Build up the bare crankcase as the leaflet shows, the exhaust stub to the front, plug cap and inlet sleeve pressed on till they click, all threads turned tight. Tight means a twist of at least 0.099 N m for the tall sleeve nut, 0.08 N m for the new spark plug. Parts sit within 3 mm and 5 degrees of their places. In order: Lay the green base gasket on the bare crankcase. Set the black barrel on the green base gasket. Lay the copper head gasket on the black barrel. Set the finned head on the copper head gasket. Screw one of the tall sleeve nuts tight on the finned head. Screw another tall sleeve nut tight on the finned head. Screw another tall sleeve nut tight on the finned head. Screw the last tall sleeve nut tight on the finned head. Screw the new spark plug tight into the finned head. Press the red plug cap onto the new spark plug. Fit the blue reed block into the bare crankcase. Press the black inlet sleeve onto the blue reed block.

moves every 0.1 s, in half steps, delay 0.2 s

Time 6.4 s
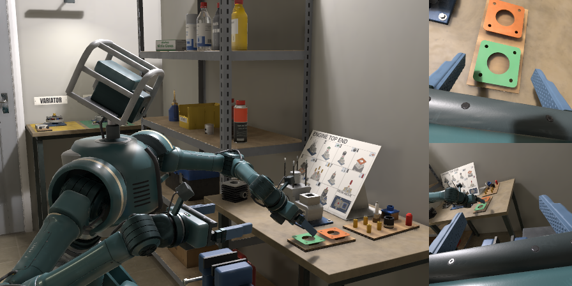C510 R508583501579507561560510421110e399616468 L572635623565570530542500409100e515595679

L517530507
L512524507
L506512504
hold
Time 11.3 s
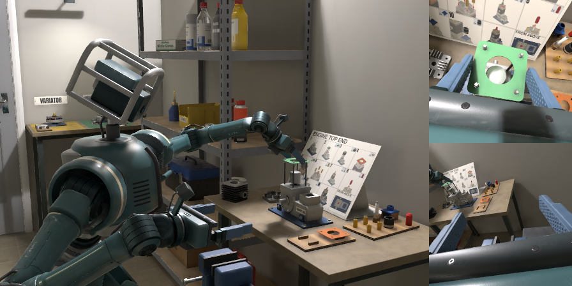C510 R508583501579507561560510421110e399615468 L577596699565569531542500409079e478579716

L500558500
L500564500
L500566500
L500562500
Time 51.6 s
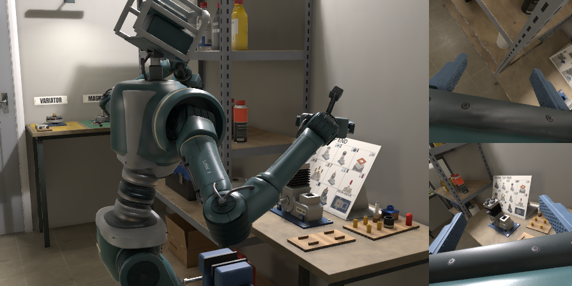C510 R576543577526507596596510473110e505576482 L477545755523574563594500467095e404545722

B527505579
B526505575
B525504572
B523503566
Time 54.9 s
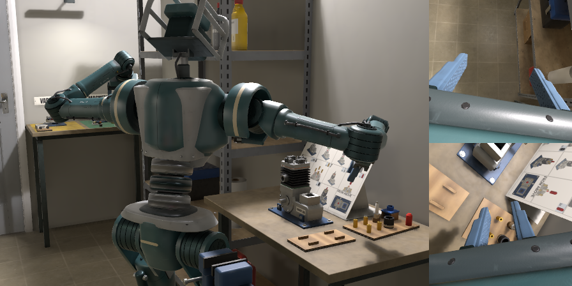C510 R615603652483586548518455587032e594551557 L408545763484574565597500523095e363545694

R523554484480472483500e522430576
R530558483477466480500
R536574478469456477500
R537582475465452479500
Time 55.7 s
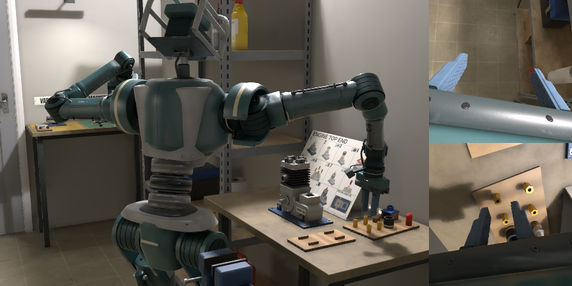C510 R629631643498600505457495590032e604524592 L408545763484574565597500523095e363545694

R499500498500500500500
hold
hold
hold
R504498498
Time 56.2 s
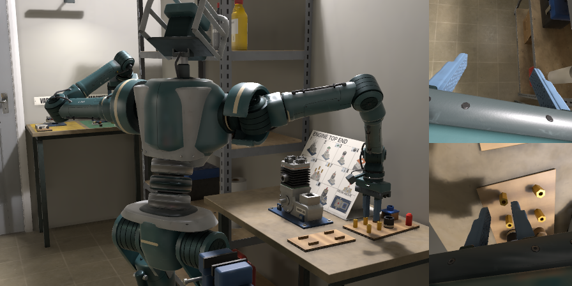C510 R630634642500600500451500587032e605525596 L408545763484574565597500523095e363545694

R506494495
R510490488499502498500
R515488481498504496500
R520484477498504496500
R524480472498504496500e495486480
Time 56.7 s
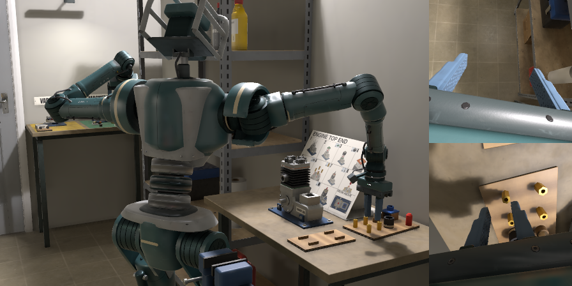C510 R632633641501600500451501587032e604525594 L408545763484574565597500523095e363545694

R526478467497506495500
R526476463499508494500
R525476456497508495500
R525476452497508495500
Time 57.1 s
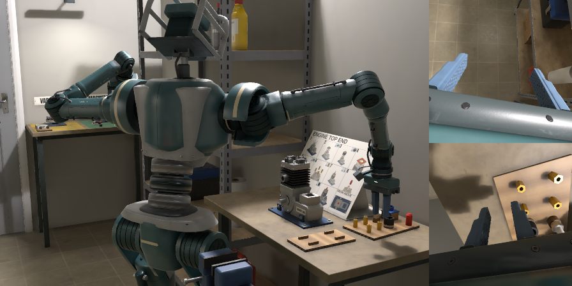C510 R637629635504600498454503589032e604522590 L408545763484574565597500523095e363545694

R524478450498508496500e490488465
R521480447498510496500e489490463
R518482446498510496500e489498459
R512486447497510499500e487504455
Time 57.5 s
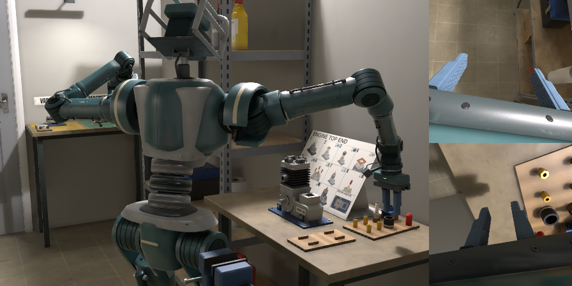C510 R642624625507600497460506592032e602520582 L408545763484574565597500523095e363545694

R506492448498510501500e488508457
R501498453501510502500e488512457
R497504457502508504500e487514460
R491508464500508504500e488522461
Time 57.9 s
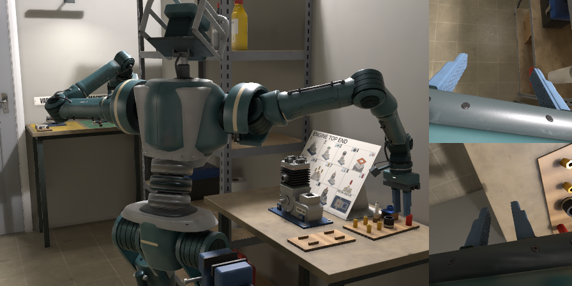C510 R645621614508600496467507594032e599521572 L408545763484574565597500523095e363545694

R489512472502508504500e489528463
R484516481503506505500e491532469
R481520489504506507500e491532473
R481522498504504507500e495536480
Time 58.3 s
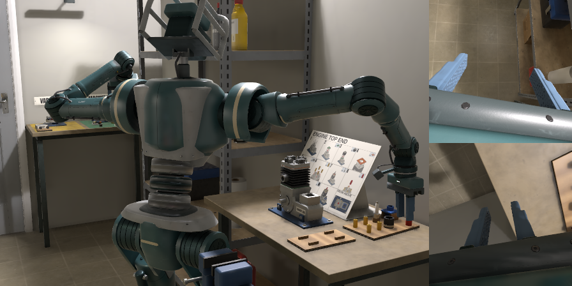C510 R643623605504600497474504596032e596527562 L408545763484574565597500523095e363545694

R479524508504502507500e497542486
R479524517504500507500e497538488
R479522526504498507500e500536496
R478520533503496505500e503536501 Le502500499
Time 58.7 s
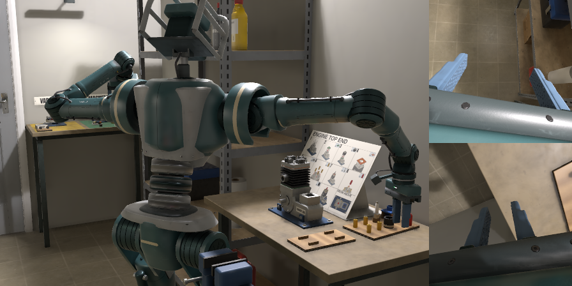C510 R639627605499600499476501597032e595533559 L408545763484574565597500523095e363545694

R478518537503494505500e505536506
R481514543504494505500e506534513
R482512545502492504500e509532513
R484506550501490502500e510528520
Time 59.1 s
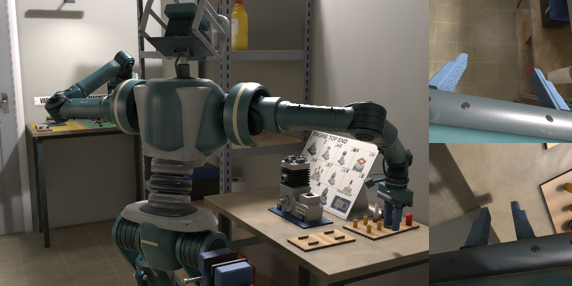C510 R635631612495600502473497596032e596541559 L408545763484574566597500523095e363546694

R487502551501490502500e511522523
R489498550502490499500e514512524
R493496548502488499500e512508525
R494490547501488497500
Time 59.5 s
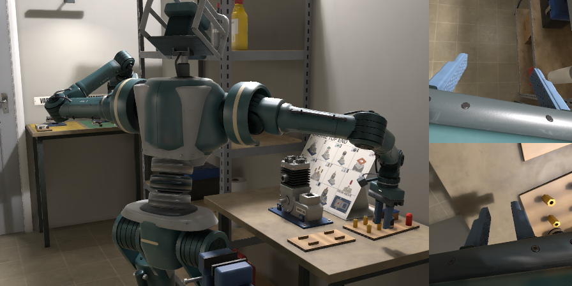C510 R631633622493600502467495594032e598547563 L408545763484574566597500523095e363545694

R494490543498490496500
R495488540498490496500e511504526
R498486537500490496500e510500524
R501486533500492496500e509498522
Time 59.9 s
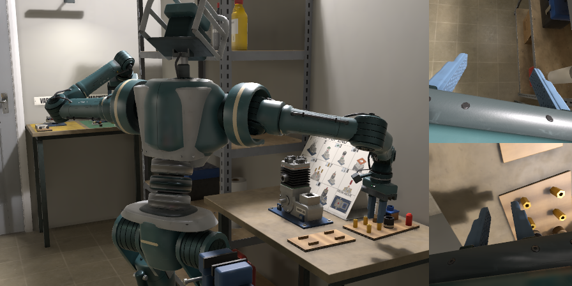C510 R629631632494600502459496591032e600549569 L408545763484574565597500523095e363546694

R500488527498492496500e508498521
R503486523498494496500e507498519
R503488519498494496500e505498515
R501490515500496496500e505492511
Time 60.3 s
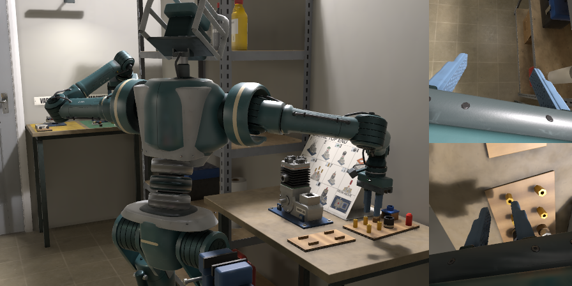C510 R629628639497600501453498588032e602549574 L408545763484574565597500523095e363546694

R501494511501496497500e503492505
R502494508499498498500e501502506
Re501504506
R500500500500500500500
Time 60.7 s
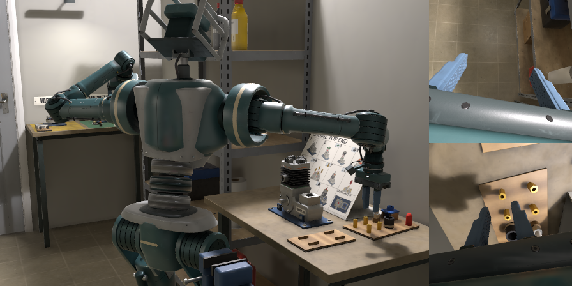C510 R630626642500600500450499586032e603548576 L408545763484574565597500523095e363546694

R500500500
hold
hold
R500520500
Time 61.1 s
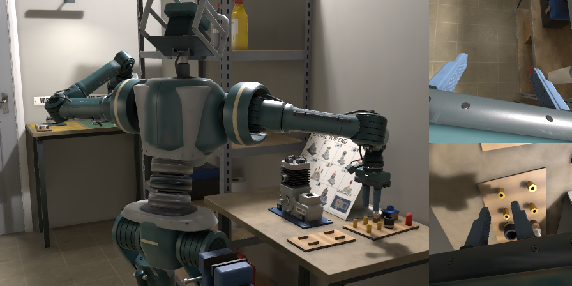C510 R630626643500600500450500586032e603548576 L408545763484574565597500523095e363545694

R498540501
R498556501
R501560502500500500491
R500554500
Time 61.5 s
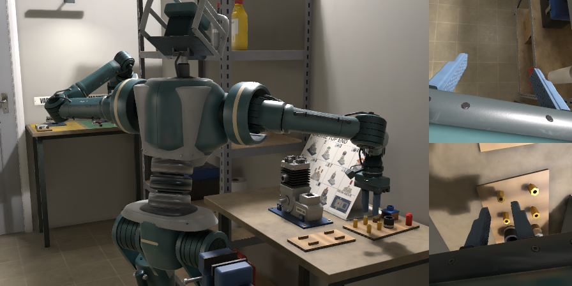C510 R629631643500600500450500586032e603549577 L408545763484574565597500523095e363545694

R498542501
R500522500
R500508500
hold
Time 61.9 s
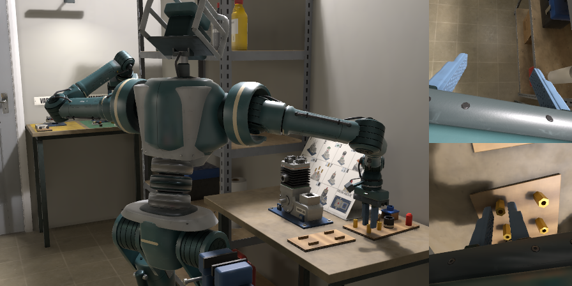C510 R629642643500600500449500586023e603553581 L408545763484574565597500523095e363545694

R500500500500500500486
hold
hold
hold
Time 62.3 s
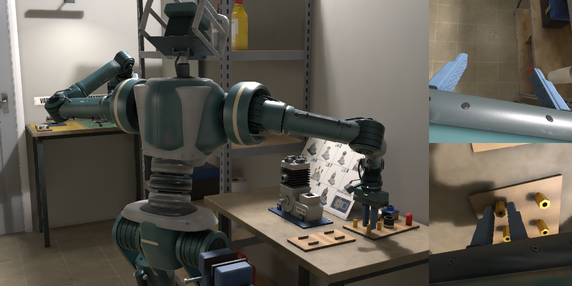C510 R629642643500600500449500586013e603554581 L408545763484574565597500523095e363545694

hold
R500498500500500500496
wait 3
R499480503500498500500
R496458506500496500500
R485434519500488500500
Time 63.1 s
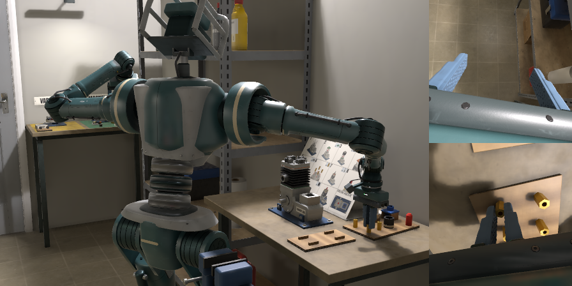C510 R629642643500600500449500586012e603554581 L408545763484574565597500523095e363545694

R472420534500480500500
R462418550500478500500
R454422561500476500500e509484527
R450426567500476500500e510484539
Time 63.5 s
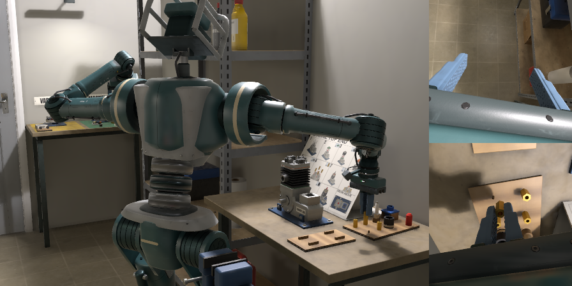C510 R626629647500600500442500582012e603550579 L408545763484574565597500523095e363545694

R449428568500476500500
R449428568500474500500
R449430568500474500500
R448430570500476500500
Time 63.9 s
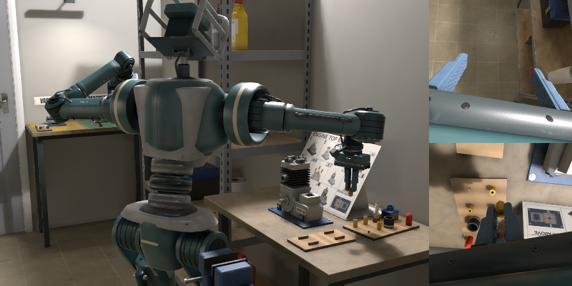C510 R616613661500600500429500570012e605547587 L408545763484574565597500523095e363545694

R448432570498476501500
R447438573500476500500
R443444575500476500500
R441454580500476500500e489480586
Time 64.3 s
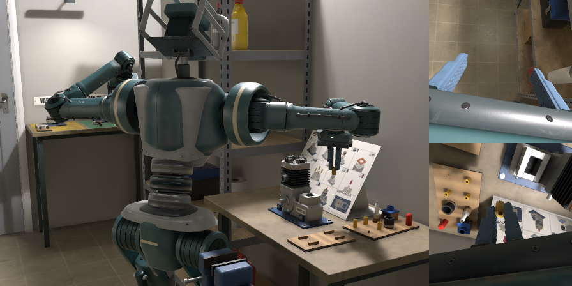C510 R604598676500600500417500556012e606545600 L408545763484574565597500523095e363545694

R439464585500476500500e482480591
R438482586500476500500e475488590
R440494583500476500500
R452506566502482499500
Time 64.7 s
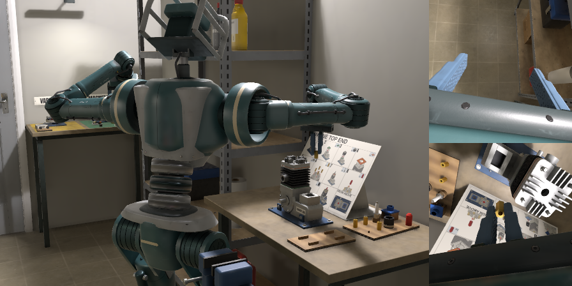C510 R592588692500600500408500540012e603541619 L408545763484574565597500523095e363546694

R467512547502488499500
R483510524500492500500
hold
hold
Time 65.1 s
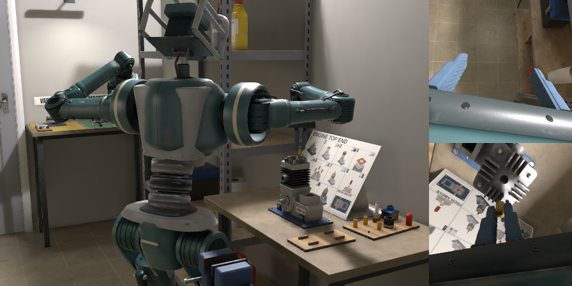C510 R581588707500600500404501527012e597541634 L408545763484574565597500523095e363545694

hold
hold
hold
R499504503501500502500
R495508504
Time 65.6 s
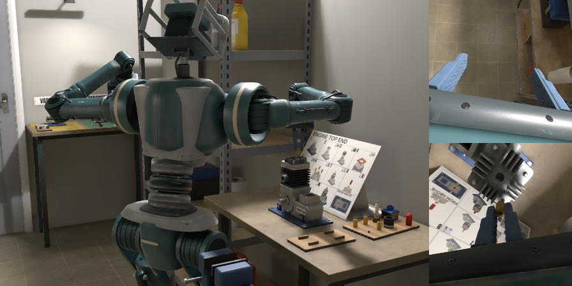C510 R580589708500600500403500525012e597541635 L408545763484574565597500523095e363545694

R495510504
R498510501
R500510500
R500510500
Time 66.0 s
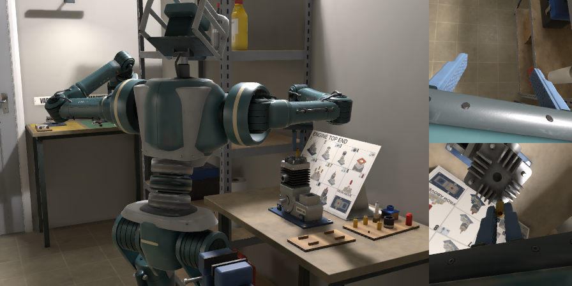C510 R580590708500600500403500525012e596541635 L408545763484574565597500523095e363545694

R500510500
R500510500
R500508500
R500500500
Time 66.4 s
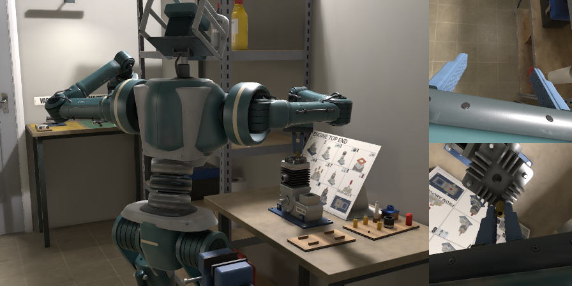C510 R580592708500600500403500525012e596542635 L408545763484574565597500523095e363545694

hold
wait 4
R500500500500508500500
R500500500500546500500
R500500500500586500500
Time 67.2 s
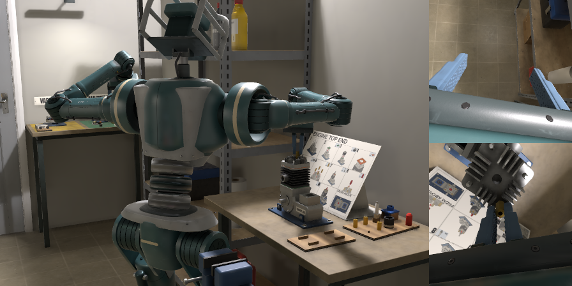C510 R580593708500600500403500525012e597543635 L408545763484574565597500523095e363545694

R500500500500606500500
R500500500500612500500
R500500500500612500500
R500500500500612500500
